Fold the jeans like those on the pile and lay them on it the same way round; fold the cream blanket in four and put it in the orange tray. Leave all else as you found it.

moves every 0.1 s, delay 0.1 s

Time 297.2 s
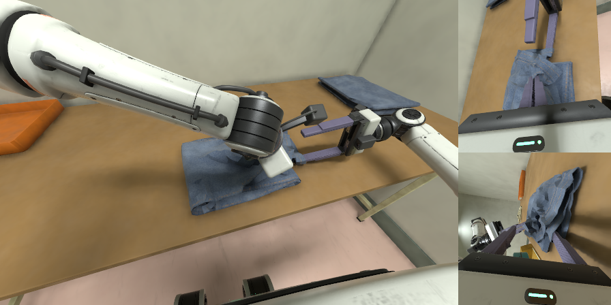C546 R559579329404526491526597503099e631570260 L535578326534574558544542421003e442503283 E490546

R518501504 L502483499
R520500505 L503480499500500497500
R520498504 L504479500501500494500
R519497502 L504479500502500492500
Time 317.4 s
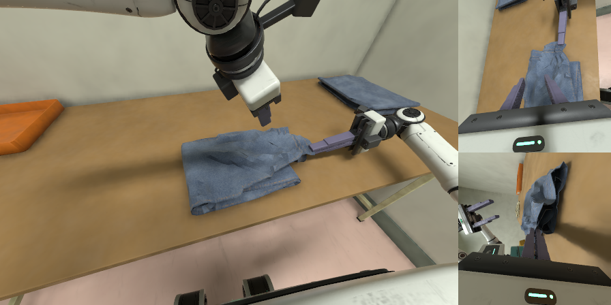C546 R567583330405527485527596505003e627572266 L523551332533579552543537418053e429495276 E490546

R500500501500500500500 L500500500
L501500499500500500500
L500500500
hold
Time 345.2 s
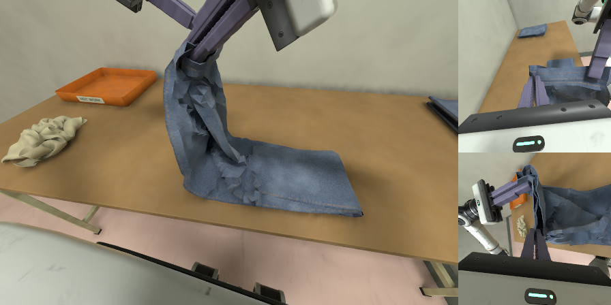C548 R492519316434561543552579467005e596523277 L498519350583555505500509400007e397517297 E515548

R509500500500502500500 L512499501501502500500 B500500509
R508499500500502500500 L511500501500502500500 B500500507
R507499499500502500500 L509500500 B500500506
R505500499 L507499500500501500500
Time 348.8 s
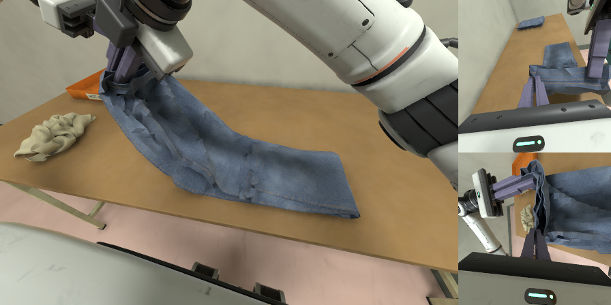C548 R449533325428560535554580474005e563526285 L456534359584555502496509401006e388527290 E515548

R484515501500498501500 L485515503
R489511501500498501500 L489511502
R494506500 L495505501
hold
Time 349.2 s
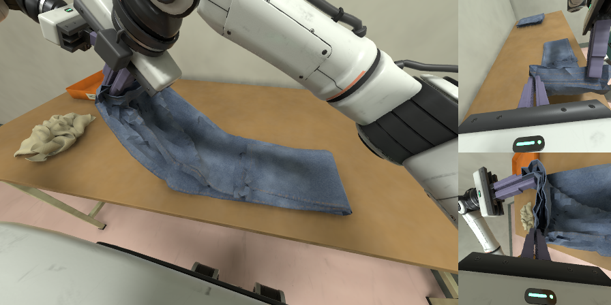C548 R444538326427559534554581475005e560529285 L452538360584555502496509401006e387528289 E515548

hold
hold
L500500501
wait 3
R507494497500500500500 L508494498
R516488495500501500500 L517488496e501493500
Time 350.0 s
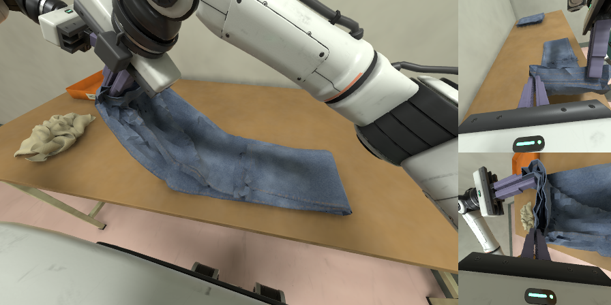C548 R445538326427559535554581475005e561529285 L453538359583555501496509401006e387528289 E515548

R526482493499503499500 L527482494
R532479491499504499500 L533479492501500501500
R535480491499503499500 L535479492
R536482491499503499500e527488495 L537481492
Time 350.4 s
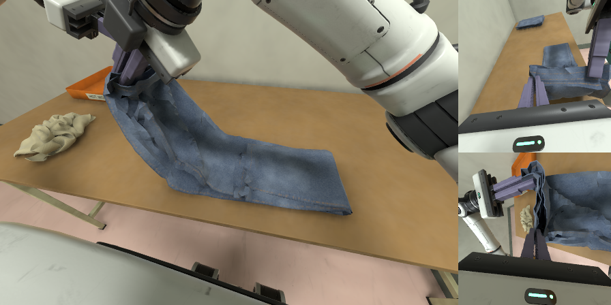C548 R456530323429560538553580472005e567526285 L464531357583556502495510401006e388525290 E515548

R536485491499504499500 L537485493
R537488492499504499500 L537487493500500501500
R538490492499503499500 L538489493e511488508
R539491492500502500500 L539491493501499502500
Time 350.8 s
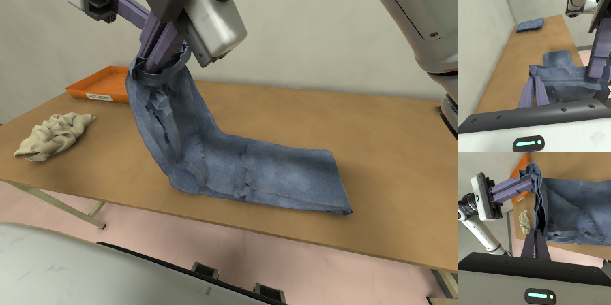C548 R474524319433561542552579468005e583522281 L482524353582557501495510401006e393521295 E515548

R539493491500502500500 L539492493
R540494492499502500500 L540493493501500501500
R540495492499502500500 L540494493501500501500
R540496492500502500500 L540496493501500502500e519488510
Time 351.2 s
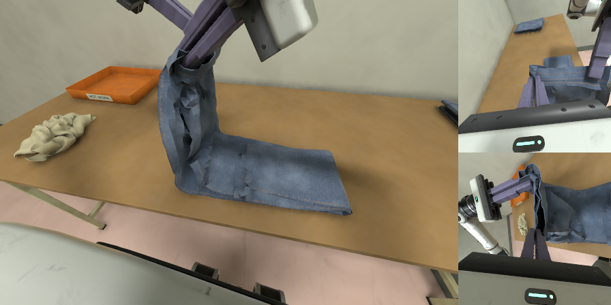C548 R491521316434560544550580467005e596524277 L499521350580560502495510401006e400517299 E515548

R539498492500501501500 L540498493501499502500e519488509
R539501493500500502500 L539501494501499502500e520489509
R539505493501500502500 L538505494501499503500e521490509
R539508492501499502500 L539508494501499503500e522491509
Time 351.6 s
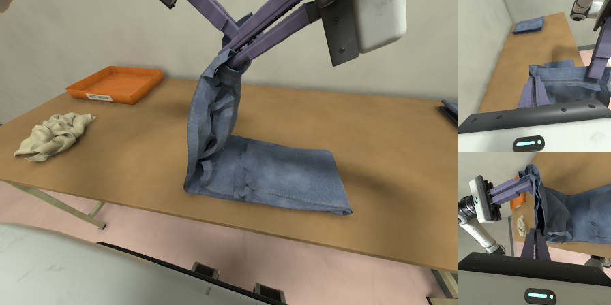C548 R509521313433558546548581467005e610531269 L516522346578563503495511401006e410511304 E515548

R538510492501498502500 L539510493501499503500e523492508
R538512493501498502500 L538512494502499503500e523492507
R537514493501498502500 L536513494502499503500e524493507
R536514492501498502500 L535513493502499503500e525494507
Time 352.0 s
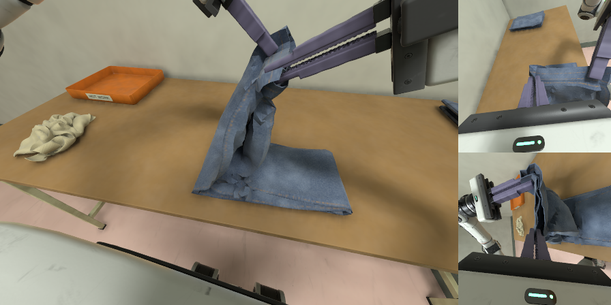C548 R525527310430555545546584471005e623541256 L533527343574567505495512401006e421508307 E515548

R534516493501497502500 L535516494501499503500e525495506
R533519494501497502500 L534519495501499502500e525495505
R533522494501496503500 L533521495502499503500
R532523493502496503500 L532522494502499503500
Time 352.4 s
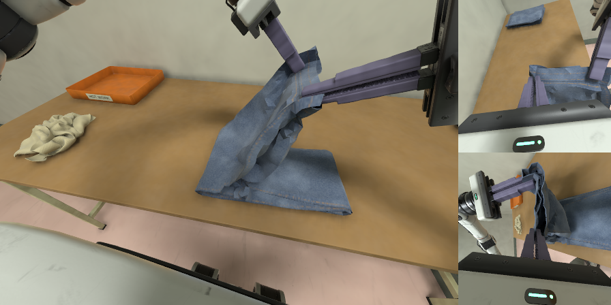C548 R538534307426551544544586474005e629549245 L546534341571570506495513401006e429506309 E515548

R531525493502496503500 L531524494502499503500
R529526494501497503500 L529526496501499503500
R528526495501497503500 L528527496501499503500
R527527495501496503500e505507466 L527528496502499503500e525501501
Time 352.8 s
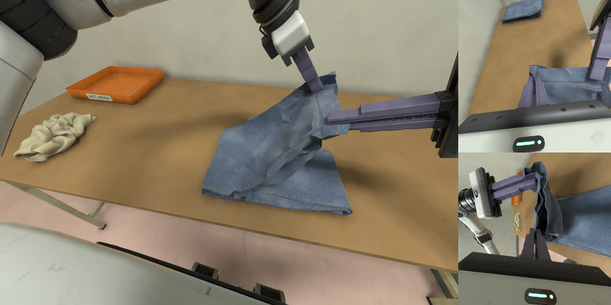C548 R553546304421546541541589479005e635559223 L561546338567574508495515401006e445507311 E515548

R525528494501496503500 L525529496502500503500e525502500
R524528495501496503500 L524530496502500503500e525504500
R521528496501496502500 L521531497502499502500
R518526496501496502500 L518528497502499502500
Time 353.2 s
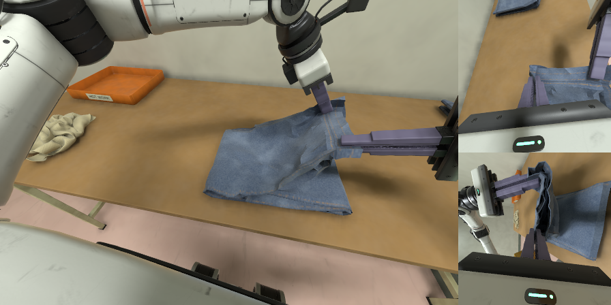C548 R564558303417541538538591483005e635562211 L571560336564577510495517402006e455509312 E515548

R513521496501497502500 L514522498501499502500
R509515497 L510515499
R504508498 L504509500
R501502499
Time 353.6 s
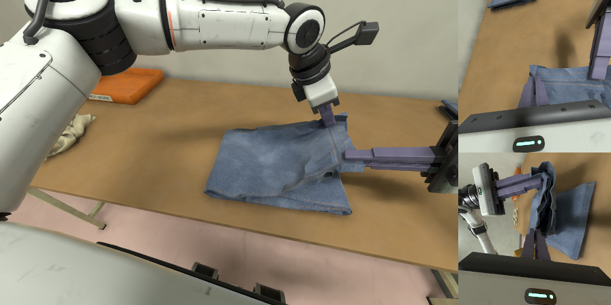C548 R568565302415539536536592485005e635564207 L576567335562578511495517402006e461512312 E515548

R499500499500499500500
R499499499
hold
hold
hold
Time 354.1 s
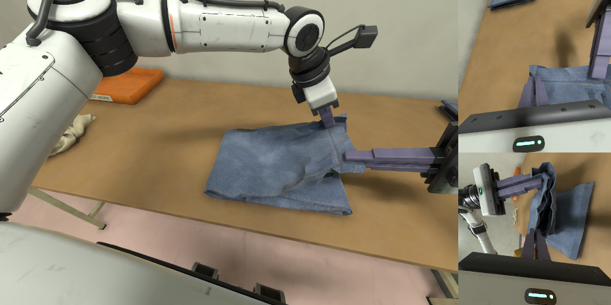C548 R568565302415539536536592485005e635564207 L576567335562578511495518402006e461512312 E515548

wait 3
R503504499 L505502500501500501500
R508509498500499501500 L509507499
R512513497500499502500 L513513499501500502500
R514516497500499502500 L515516499501500502500
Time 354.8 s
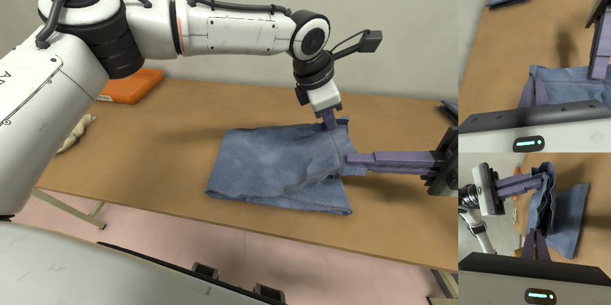C548 R572568301415538536535593486005e634565205 L579570335560579511494518402006e465513311 E515548

R514517497 L516518499501499502500e521505495
R513518497500498501500 L514519499501499502500e520505495
R511518497501498502500 L512519499501500502500e518508496
R510517498501498502500 L511520500501500502500
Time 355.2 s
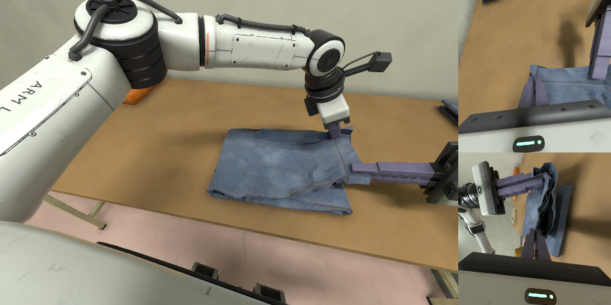C548 R578576300413535535533594487005e633567203 L585578334557581511494518402006e474516309 E515548

R508515498500498502500 L510520500
R505514498 L508518500501499501500
R503511498500499501500 L505515501501499501500
R502508498500499501500 L504510501501500501500
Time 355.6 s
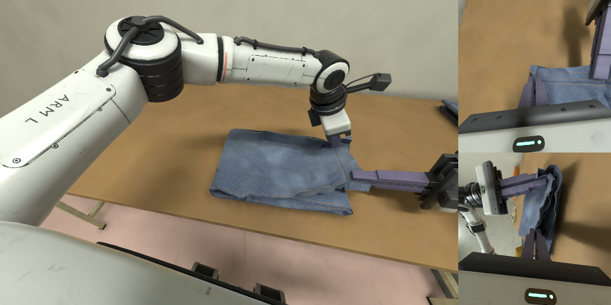C548 R581582300412533535531594488005e632570203 L588586333555583512494519402006e479521308 E515548

L502505501
hold
R499500499 L500500502
hold
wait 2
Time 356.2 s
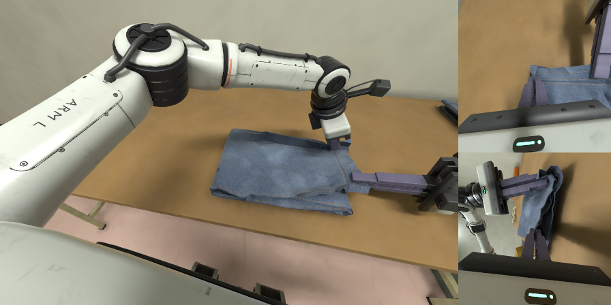C548 R581583300412533534531594488005e632571203 L589588333555583512493519402006e480521308 E515548

R498498499500499500510 L501499505500499500514
R497495499500499500523 L501499509500499500532
R496493499 L500499511501500499500
R496492500500499500535 L500498512501500499540
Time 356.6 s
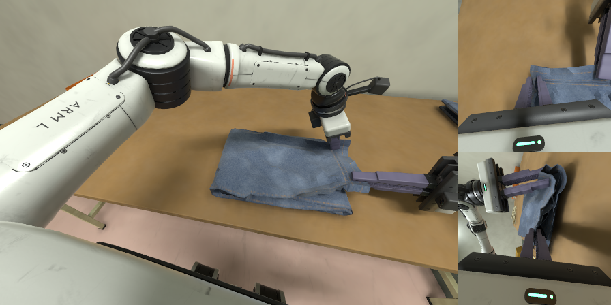C548 R581581300412533534531594489027e632570203 L589587336555583512493519402036e480523308 E515548

R497492501 L501498510500500500521
R498493501 L501498508
R499496501 L500499505
hold
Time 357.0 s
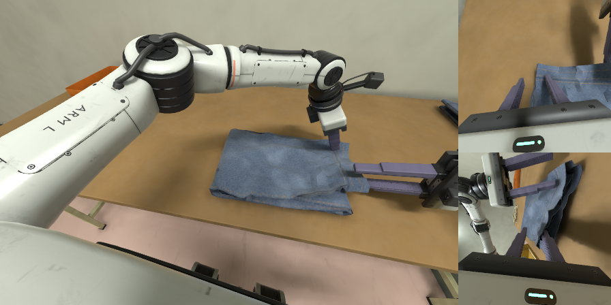C548 R580578300412533534531594489042e632570204 L589587340555583512493519402057e482524307 E515548

hold
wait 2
R504499499500500501505 L501499504502499499500
R509497497500500501513 L502499508503498498500
R514495496 L502499511504497497500e498495500
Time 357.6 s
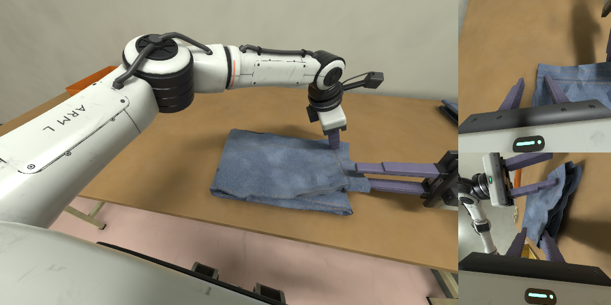C548 R582578299412532534530595489042e632569203 L590586341556582515495521402057e481524308 E515548

R516494495500500500522 L502499513505496496504
R519492494 L502495515505496496500
R520491494500500499508 L501493515504497496508
R518490495499500498500 L498490512503498498500
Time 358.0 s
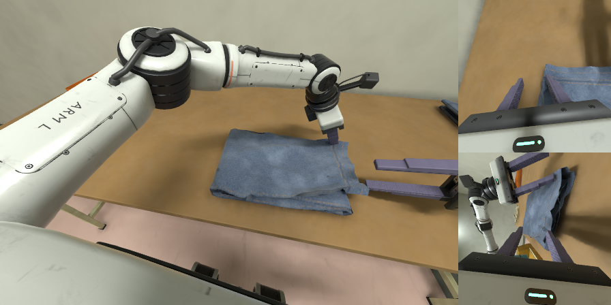C548 R590574297412532534530595489072e634566202 L591584347559577523501528404065e480522308 E515548

R515490497498500496504 L495489506501499500506
R512492498496501492500 L491488500499501502500
R511493499495502489504 L485490495497502504506
R510493499495503488500 L479489491496503506500
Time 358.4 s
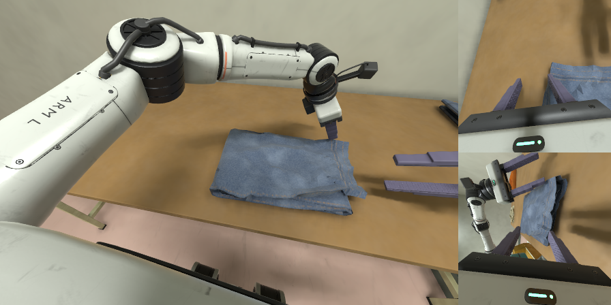C548 R595571296416544533540590483080e636560203 L586580348557579522500527404077e477519309 E515548

R510493499495503488505 L474488488496503506506
R509493500495503488500 L469487484495503506500e477481503
R508493501495502488504 L465486481495503506505
R507494501495502489500 L463486479496503506500
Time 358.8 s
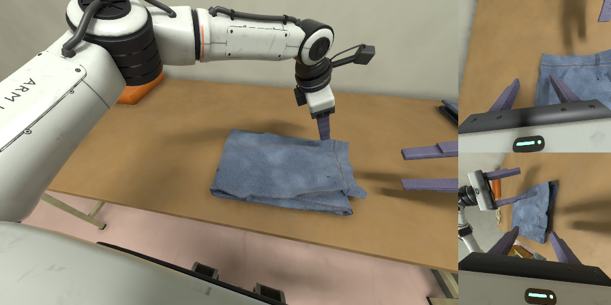C548 R599568296427561532555580475089e638554205 L573574342551585515494521402088e467512310 E515548

R505494502496502490500 L464487478496503505500
R503496502497502492500 L470490480497502504500
R502497502498501495500 L478493484498502504500
L489497491
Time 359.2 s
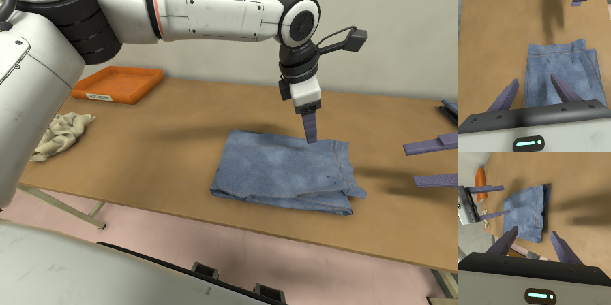C548 R601566297436570531563571470089e638553209 L560569333546588510490517402088e456506311 E515548

L497500497499500501503
R500500500500500500500 L499500500499500500500
hold
hold
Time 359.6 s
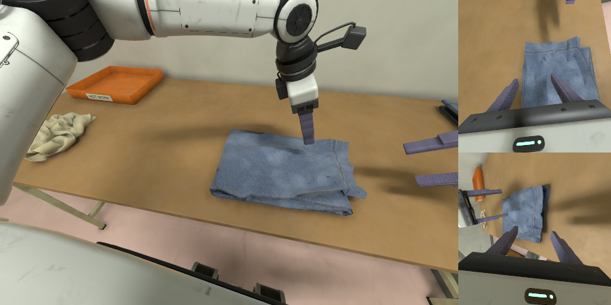C548 R601565297436571531564571469089e638553210 L559569333546588509489516402091e455506311 E515548

L501501500
hold
hold
hold
R496501502498503498503 L496500499499500501500
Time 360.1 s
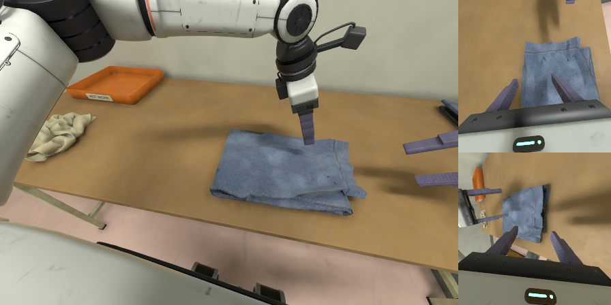C548 R601565297436571531564571470089e638553210 L560569333546588509489516402091e455507311 E515548

R493503505495506496500 L491501497499501502503
R490504507493509495500 L486502495499501503500e493495499
R488506508491511494504 L484503493499501504504e492494498
R487506508490512493500 L484503493499501504500e491496499
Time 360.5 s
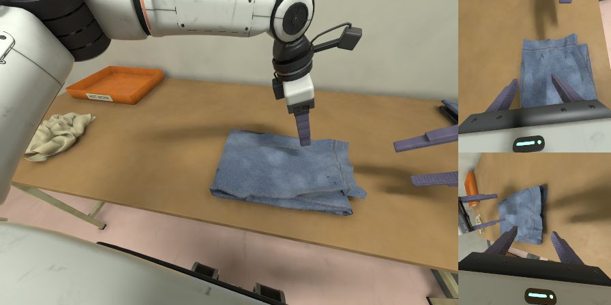C548 R598567299444577531564564457093e638553214 L555570331543590507488514402091e452505310 E515548

R487506509490512493500 L484503494498502504503e492498500
R488506508490512493500 L484503494498502504500
R488506507490512494500 L485504494498501504500
R489506507490512494500 L486505494498501504500
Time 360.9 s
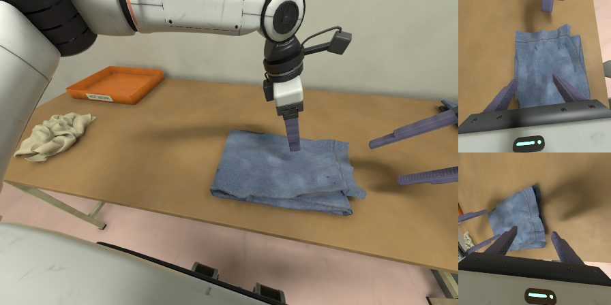C548 R592570302458587527560549437093e636553225 L548571328538593504484511402097e449505310 E515548

R489506507491512493503 L488504494498501504503
R489506506491513493500e494491524 L489505495498502504500
R489506506491513494500e495487521 L490504495499502503500
R489506507493514495500e496486517 L490505495499501503500
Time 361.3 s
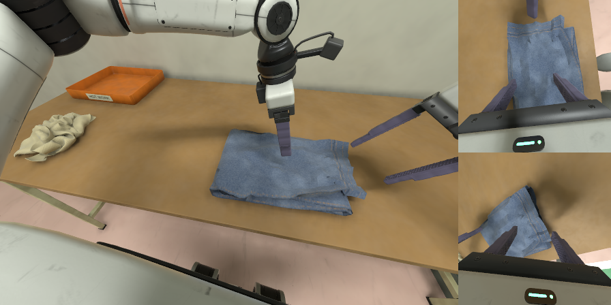C548 R588573305472594520550532420096e633550236 L543573326533595501482507402100e447505310 E515548

R488506507494515496500e495488516 L490505496
R487505507495516497500e494488516 L491505496499500502500
R487505507495516497500e493487517 L491505496499500502500
R487506506494515496500e492486518 L492506496498501502500
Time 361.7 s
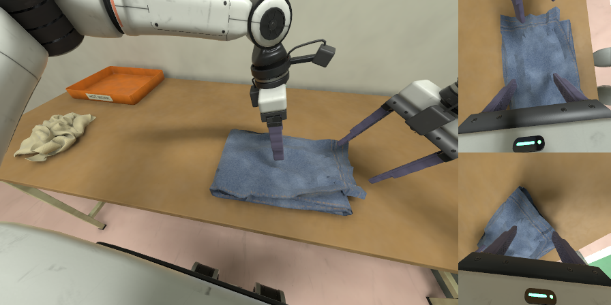C548 R582575308482597516532522408096e631544243 L539576324530596500481506402100e445505310 E515548

R488506506494515496500e492485517 L492506496
R488507506495516497500e492486515 L493507496499501502500
R489507505494516497500e491487516 L493507496
R491507505494515497500e489490517 L494508497499500502500
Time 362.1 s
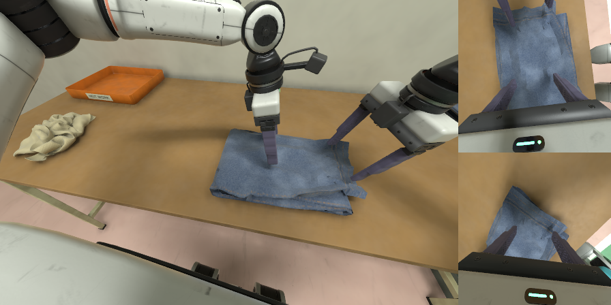C548 R577578311491599511510512401096e627538251 L536578322527596498480504402100e443506311 E515548

R492508504494515496500e489492515 L494509498499500502500e501501501
R494509502495515496500e491489512 L497509498499501502500e500499500
R497510501495515496500e493488509 L498510498499501501500e502504502
R498512500496511498500e496489504 L499511499499500501500
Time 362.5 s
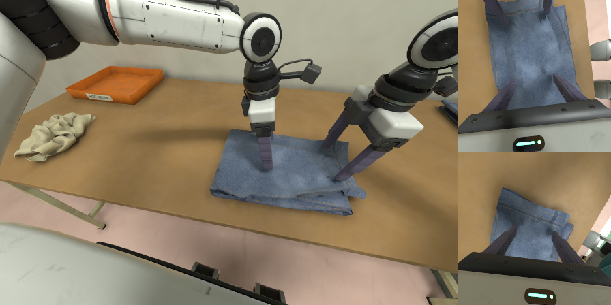C548 R574581312497600504490504401096e623535256 L534582321525597497479502402100e443506311 E515548

R499514500498506499500 L499513500
R500515500 L500514500
R500517500 L500514500
R500515499 L499513500
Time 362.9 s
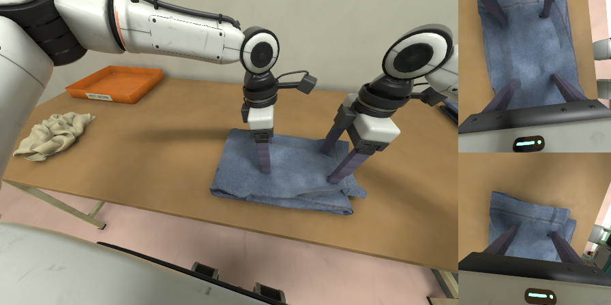C548 R573587313500600500479500402096e622533257 L533587321524597496479501402100e444509312 E515548

R500511499 L500509500
R500506500
L500502500
hold
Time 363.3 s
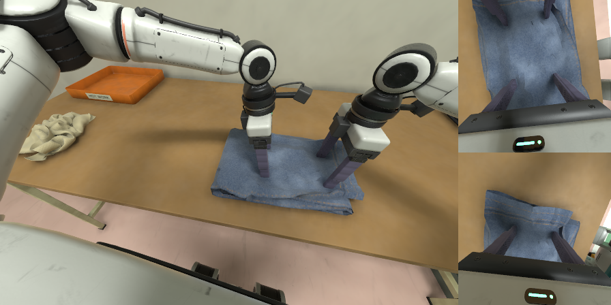C548 R573591312500600500479500402096e623535257 L533590321524597496479501402100e444510313 E515548

hold
R501503500 L500502501
R501504500 L500504501
R500504500
R500503501 L500502500
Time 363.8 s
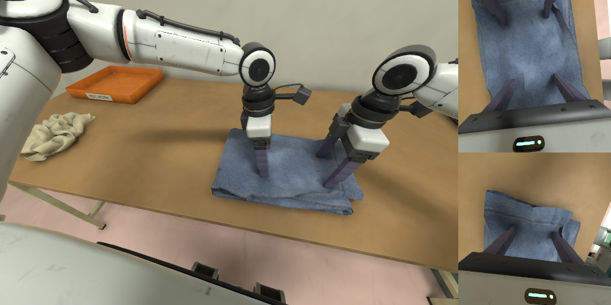C548 R574591312500600500479500402095e623535257 L533591321524597496479501402100e444511313 E515548

R500503502500498500500 L499502499500498500500
R500503504500496500500 L498502499500496500500e499495499
R499502507500493500500 L497501498500494500500e498492498
R498503510500491500500 L496501496500492500500
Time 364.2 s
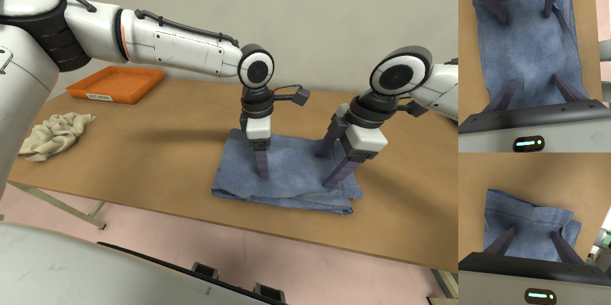C548 R573592314500600500484500401096e622535258 L533592321524597497485501401100e444510313 E515548

R497503512500490500497 L495502495500490500500
R496502513500489500509 L495502495500489501500
R496502513501488500500 L494502495500488501500
R495502513501488500500 L495502495500489500500
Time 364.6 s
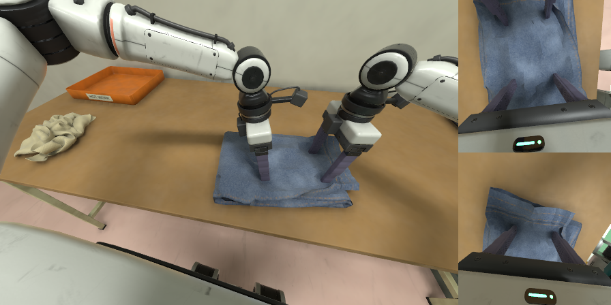C548 R572592319500600499500499400093e619535262 L530592319524597501501501400100e442507311 E515548

R495502512501489500500 L496501495500490500500
R496503511501490500500 L496502496500490501500
R497503509501492500500 L497502496500492501500
R497502507500494500500 L498502497499495500500
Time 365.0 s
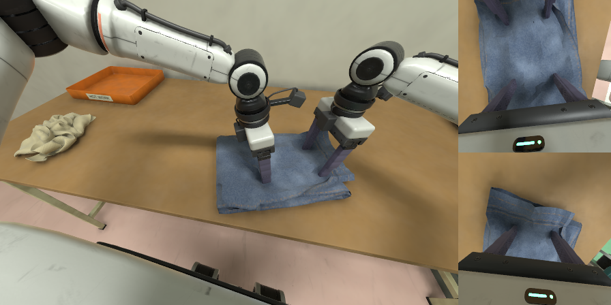C548 R570592323500600500514500401093e616535265 L529592317524597505515501401100e441504310 E515548

R498502505 L499502498
hold
hold
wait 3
R499502503501497501500 L499502499500498501500
